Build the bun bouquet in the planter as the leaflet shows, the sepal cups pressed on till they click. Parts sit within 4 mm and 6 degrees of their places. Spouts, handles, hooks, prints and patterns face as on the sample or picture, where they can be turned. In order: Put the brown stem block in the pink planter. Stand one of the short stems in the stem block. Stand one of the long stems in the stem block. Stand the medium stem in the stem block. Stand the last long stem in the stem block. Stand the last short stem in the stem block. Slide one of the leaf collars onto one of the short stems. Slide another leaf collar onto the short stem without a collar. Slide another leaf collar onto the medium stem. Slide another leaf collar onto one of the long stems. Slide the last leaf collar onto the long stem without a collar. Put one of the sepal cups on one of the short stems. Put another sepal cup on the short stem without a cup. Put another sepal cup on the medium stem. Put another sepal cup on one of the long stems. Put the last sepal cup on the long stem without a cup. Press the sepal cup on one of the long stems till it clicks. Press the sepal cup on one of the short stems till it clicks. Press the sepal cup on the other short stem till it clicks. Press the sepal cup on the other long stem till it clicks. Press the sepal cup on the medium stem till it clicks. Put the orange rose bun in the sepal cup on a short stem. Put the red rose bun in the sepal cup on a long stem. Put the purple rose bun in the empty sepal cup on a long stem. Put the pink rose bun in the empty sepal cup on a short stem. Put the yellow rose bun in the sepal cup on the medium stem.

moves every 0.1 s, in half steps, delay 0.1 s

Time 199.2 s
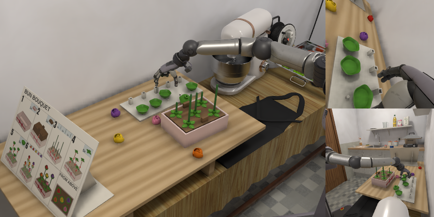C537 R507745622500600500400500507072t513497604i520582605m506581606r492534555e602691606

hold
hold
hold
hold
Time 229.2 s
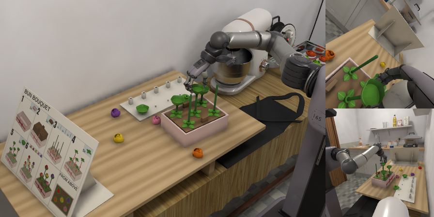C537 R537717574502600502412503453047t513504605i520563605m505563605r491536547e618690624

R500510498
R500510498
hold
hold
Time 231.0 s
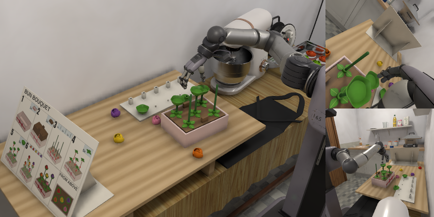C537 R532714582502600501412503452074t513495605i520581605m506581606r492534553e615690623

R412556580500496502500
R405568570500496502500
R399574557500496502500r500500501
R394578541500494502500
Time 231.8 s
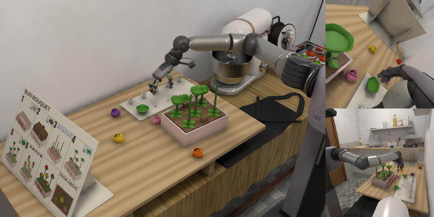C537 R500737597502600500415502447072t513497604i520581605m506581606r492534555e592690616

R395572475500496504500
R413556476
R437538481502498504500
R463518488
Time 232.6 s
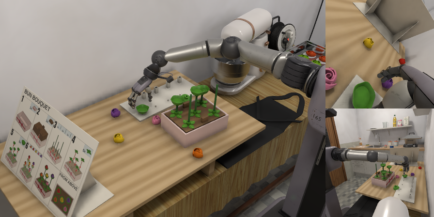C537 R483749593500600500416500445072t513497604i520581605m506581606r492534555e572686602

hold
R504508496t500505500i500495500m500496500
R504518496
R506528496500498500500t500505500i500495500m500496500
R504532496t500505500i500495500m500495500
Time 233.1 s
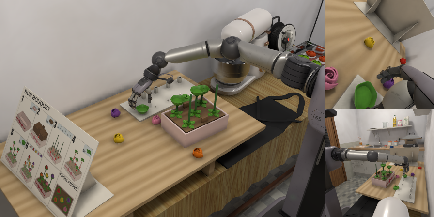C537 R483751593500600500416500445063t513502604i520576605m505577606r492534555e572687602

R504530496t500505500i500494500
R502526498t500505500i500495500m500495500
R502516498t500501500i500495500m500495500
Rt499500500i500495500m500495500
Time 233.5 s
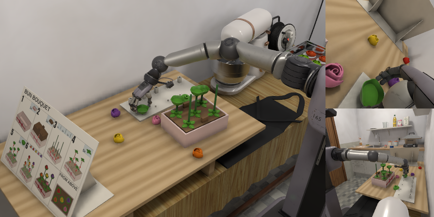C537 R483756592500600500417500445053t513506604i520570605m505572606r492534555e571687600

Rt500499500i500495500m500495500
Ri500495500m500495500
Ri500495500m500495500
Ri499500500m500494500
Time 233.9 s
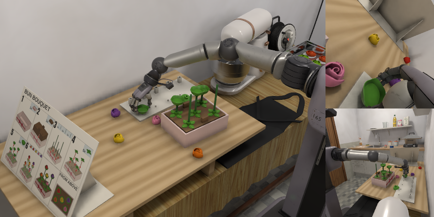C537 R483756592500600500417500445049t513504604i520565605m505565606r492534555e570687600

Rm500494500
Rt500503500i500499500m500499499
Rt500508500i500496500m500498499r500500499
Rt500512500i500494499m500496498r500500497
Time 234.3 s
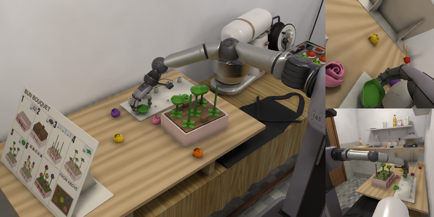C537 R483756592500600500417500445047t513504604i520564605m505564605r492534555e570687600

Rt500510500
Rt500510500i500494499m500494499
Rr500500498
Rr500500498
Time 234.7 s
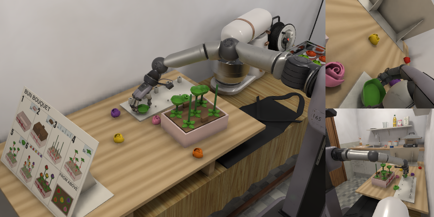C537 R483756592500600500417500445045t513506604i520563605m506563605r492534552e570687600

R502490498i499495500r500500498
R502478498
R506464492r500500498
R511454480500504500500
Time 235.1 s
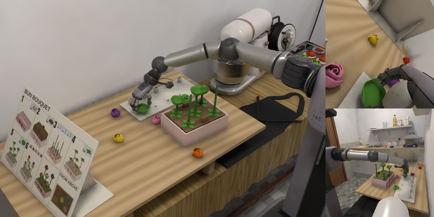C537 R483754592500600500417500445045t513505604i520563606m506563606r492534550e571687601

R520444459500508500500
R529430433500512500500t501510500r500501498
R536420412500516500500
R541414400502518502500
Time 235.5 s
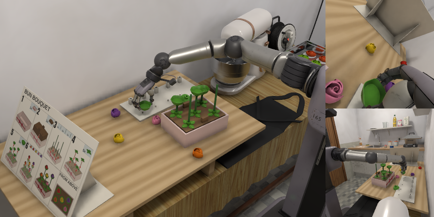C537 R487744583501600499414501449045t513505604i520563606m506563606r492535548e578688607

R545414394502518502500
R545416390502518502500r500501499
R547418388500520502500
R547422386500520500500
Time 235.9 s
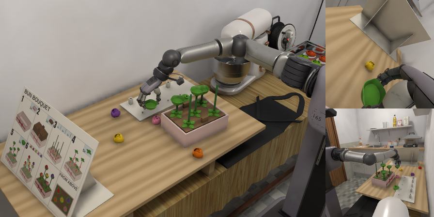C537 R494731567500600501409500457045t513505604i520563606m506563606r492535547e581688610

R548422384498520500500
R548424384500518500500
R550424384500518500500
R550424384500518500500
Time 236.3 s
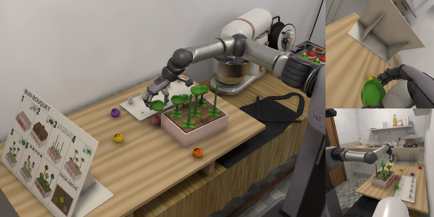C537 R501719548500600501406500467045t513505604i520563606m506563606r492536547e578686607

R550426384500518500500
R550426384498518500500
R548428384498518500500
R547428388500518500500
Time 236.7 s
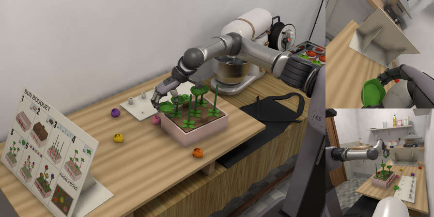C537 R509708530500600500403500477045t513505604i520563606m506563606r492536547e570681599

R543436400500516500500
R536450422500512500500
R525468447500508500500
R513482473
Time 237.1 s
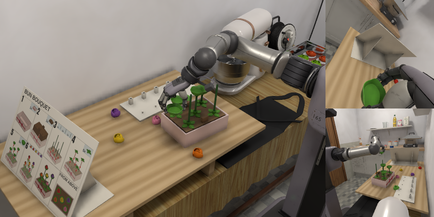C537 R515699516500600500401500484045t513505604i520563606m506563606r492536547e564674589

hold
hold
hold
B499500499
B492501493
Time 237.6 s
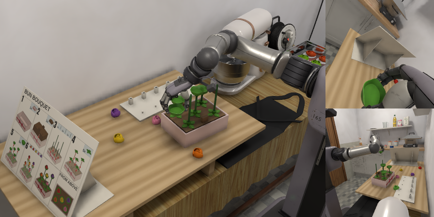C537 R515698515500600500401500485045t513505604i520563606m506563606r492536547e563673588

B479503481
B464506468
B452508457
B444510450
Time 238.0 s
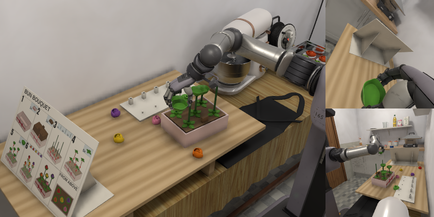C537 R523699530500600500400501491045t513505604i520563606m506563606r492536547e580673604

B441511446
B442511447
B448510452
B457508461
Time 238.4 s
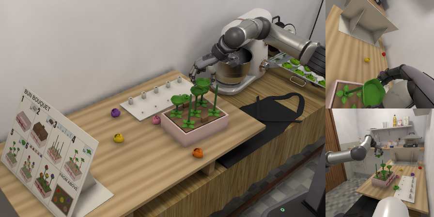C537 R546698564500600500400500507045t513505604i520563606m506563606r492536547e612673627

B470505472
B485502486
hold
hold
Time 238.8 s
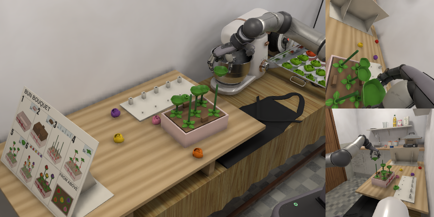C537 R558698579500600500401500514045t513505604i520563606m506563606r492536547e624673634

hold
hold
hold
hold
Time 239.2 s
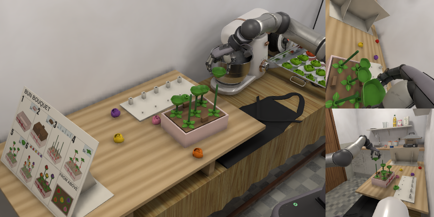C537 R557698578500600500401500514045t513505604i520563606m506563606r492536547e624673634

hold
R500498492500498500500
R501498486
hold
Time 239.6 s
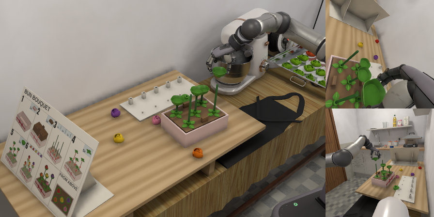C537 R557698577500600500401500513045t513505604i520563606m506563606r492536547e624673634

R500500490500498500500
hold
hold
R502498498
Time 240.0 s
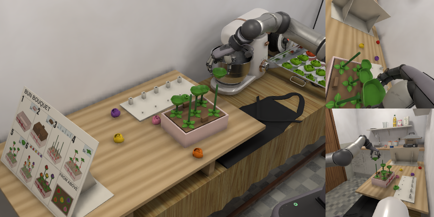C537 R557698576500600500401500512045t513505604i520563606m506563606r492536547e623673633

hold
R500496500
R498494502
R496490504
R496490504
R498490504
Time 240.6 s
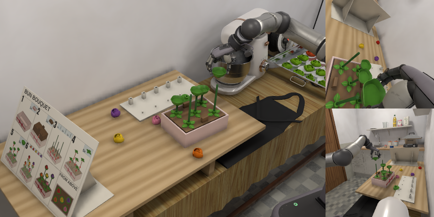C537 R556697577500600500401500512045t513505604i520563606m506563606r492536547e623673633

hold
hold
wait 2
R500506498
R500514496498502500500
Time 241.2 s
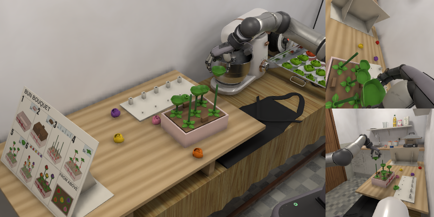C537 R556697577500600500401500512045t513505604i520563606m506563606r492536547e623673633

R500526494498504500500
R500532492
R500532492498504500500
R500528494
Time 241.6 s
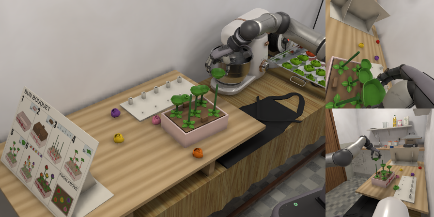C537 R556701576500600499401500514045t513505604i520563606m506563606r492536547e623674633

R502522496498502500500
R502516498
R502510498
R500506500
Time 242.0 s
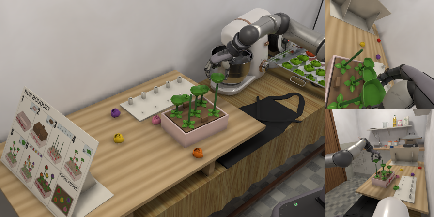C537 R556705576500600498401501515045t513505604i520563606m506563606r492536547e623674634

R498506502
R498506502
R498506502
R498506502
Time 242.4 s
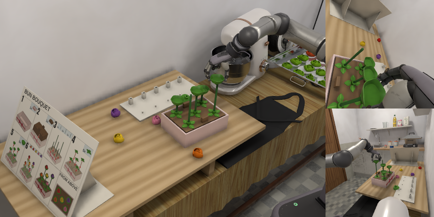C537 R555706576500600498401501515045t513505604i520563606m506563606r492536547e624675634

R500508500
R502508500
R506510500
R508508500
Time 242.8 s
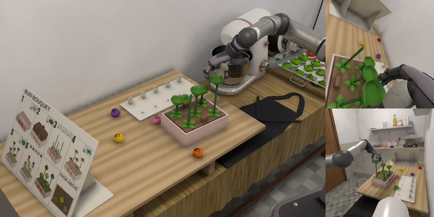C537 R555707577500600498401501515044t513506604i520562606m506563606r492536547e624675634

R510506502
R508504502
R506504502
hold
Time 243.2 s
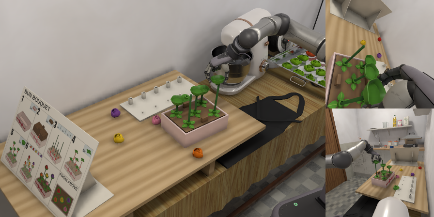C537 R556708577500600498401501515042t513508605i520562606m506562605r492536547e625676635

hold
hold
R502490498
R502478498
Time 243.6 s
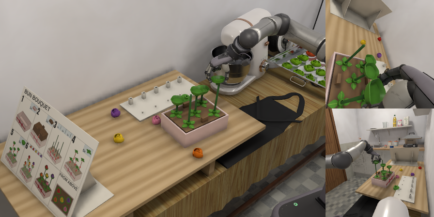C537 R557708577500600498401501515041t513508605i520561606m506562605r492536547e625676635

R500468496506500502500t499505500m500497499
R500464494514498507500t499504500i500498499r500500501
R500462492524498511500r500500502
R498460490531498513500t499505500
